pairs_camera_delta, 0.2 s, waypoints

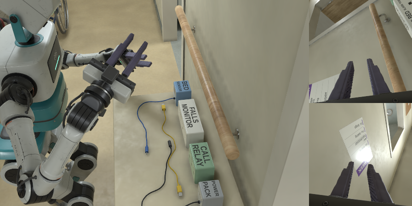R -48 -163 936, 48 -76 43, -85 -52 3, 32. L -36 -181 1472, 68 16 -72, 48 64 60, 32. Base. Camera 1026, -4 -77 -64

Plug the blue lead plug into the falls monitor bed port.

R: position x=+23 y=+1 z=+18 rotation rx=+8.5 ry=-2.4 rz=+2.8 | L: position x=+12 y=+21 z=+0 rotation rx=-5.1 ry=-6.1 rz=+5.0 | base forward=+0 left=+0 turn_left=+0.0
